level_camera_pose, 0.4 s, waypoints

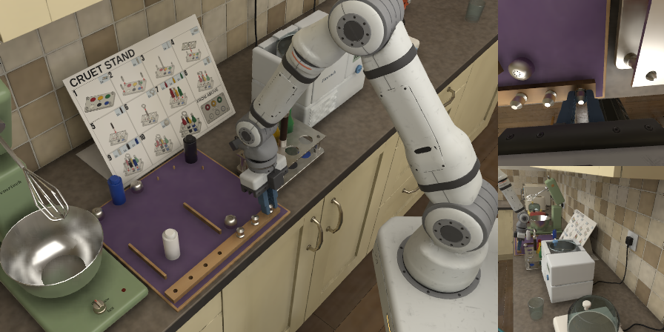R 61 971 845, 16 98 -14, 67 0 74, 16. Base. Camera 1011, 1 70 71, 100 -1 0
R515743461516598486567500574016 B500500500

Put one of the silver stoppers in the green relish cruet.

R511719473516598486567500574009
